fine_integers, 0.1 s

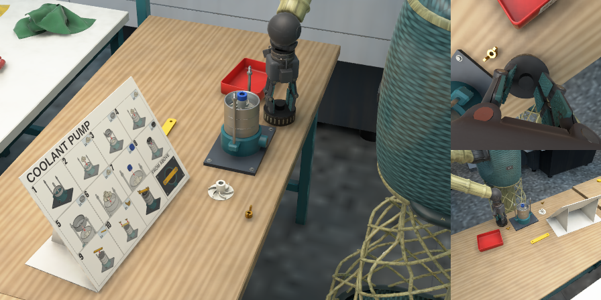R 481 -230 55, 0 -1 -100, -86 -50 1, 47. Camera 122 1357 1131, 25 -75 -61, -95 -31 0
48101,-23037,5453,27174,-15609,-7,4701

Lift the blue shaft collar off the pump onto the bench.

48113,-23093,7823,27170,-15621,-14,3899
